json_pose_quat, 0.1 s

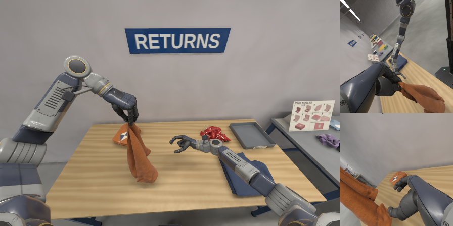R 507 -25 1110, -31 88 -35, 94 34 0, 52, tips 15 14 124, 24 80 125, 7 80 125, -10 40 67, -21 39 60. L 448 158 1383, -2 -10 -99, 18 98 -10, 0, tips 15 -42 125, 24 -50 126, 6 -47 125, -10 -43 56, -22 -42 51. Base. Head 0 40. Camera 120 0 1705, 76 0 -65, 0 -100 0
{"right": {"position": [0.507, -0.025, 1.110], "rotation": [0.466, -0.472, -0.671, -0.330], "gripper": 0.052, "thumb": [0.015, 0.014, 0.124], "index": [0.024, 0.080, 0.125], "middle": [0.007, 0.080, 0.125], "ring": [-0.010, 0.040, 0.067], "little": [-0.021, 0.039, 0.060]}, "left": {"position": [0.448, 0.158, 1.383], "rotation": [0.004, -0.090, -0.995, 0.050], "gripper": 0.000, "thumb": [0.015, -0.042, 0.125], "index": [0.024, -0.050, 0.126], "middle": [0.006, -0.047, 0.125], "ring": [-0.010, -0.043, 0.056], "little": [-0.022, -0.042, 0.051]}, "base": [0.000, 0.000, 0.000], "head": [-0.001, 0.701]}

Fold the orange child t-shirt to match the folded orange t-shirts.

{"right": {"position": [0.508, -0.019, 1.111], "rotation": [0.470, -0.468, -0.672, -0.330], "index": [0.024, 0.081, 0.125], "middle": [0.007, 0.080, 0.126], "little": [-0.021, 0.039, 0.059]}, "left": {"thumb": [0.021, -0.083, 0.099], "index": [0.017, -0.028, 0.114], "middle": [0.003, -0.028, 0.112], "ring": [-0.011, -0.043, 0.055], "little": [-0.022, -0.041, 0.051]}}
